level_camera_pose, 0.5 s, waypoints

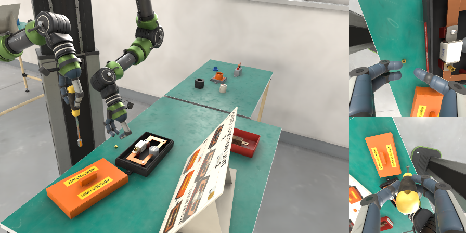R -305 419 812, 0 100 0, -70 0 71, 22, tips 0 -21 145, 12 16 146, -12 20 145. L -188 630 926, 1 100 0, 76 -1 -65, 21, tips 0 20 129, 12 -18 130, -12 -18 131. Base. Camera 685, 3 49 87, 100 -6 0
R424605453500600500430500571022t500500500i500500500m500500500 L453657482501600500576499435021t500500500i500500500m500500500 B500500500

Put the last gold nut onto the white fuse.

R424605453500600500430500571007t500528487i500478490m500478491 L451672483500600500567500426021t500499500m500501500
